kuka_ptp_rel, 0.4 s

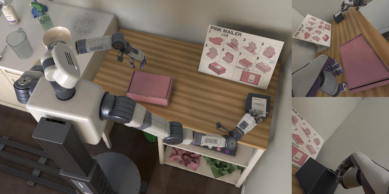R joints 12 34 72 33 125 -51 -131, 402 -821 880, 75 -52 -42, 35 -24 91, 1, tips 15 37 125, 22 53 126, 4 52 125, -13 50 122, -28 53 109. L joints 70 7 -80 80 73 -62 -8, 521 -132 961, -2 10 -100, -22 97 10, 25, tips 15 -27 124, 21 -67 125, 4 -67 126, -13 -68 121, -28 -70 109. Torso joints 768. Base. Camera -503 -559 2399, 49 19 -85, 26 -96 -7

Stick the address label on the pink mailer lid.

R: PTP_REL {A1 -0.04, A2 -0.04, A3 0.01, A4 0.11, A5 -0.01, A6 0.02, A7 0.06}
R: GRIP(0.1)
R: SET_thumb({thumb_x 1.0, thumb_y 12.3, thumb_z -4.4})
R: SET_index({index_x -0.4, index_y -7.0, index_z -2.0})
R: SET_middle({middle_x 0.0, middle_y -2.5, middle_z -0.8})
L: PTP_REL {A1 0.00, A2 0.03, A3 0.00, A4 0.08, A5 -0.02, A6 -0.01, A7 0.05}
L: GRIP(25.7)
